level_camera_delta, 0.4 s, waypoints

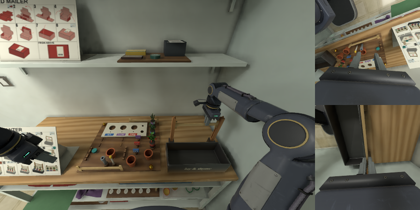R 295 457 448, 3 100 0, -1 0 100, 5. L -420 398 210, 11 97 23, -91 0 41, 40. Base. Camera 719, 0 59 81, 100 0 0

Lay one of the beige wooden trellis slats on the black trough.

R500558500500500500495 L500500500 B500500500
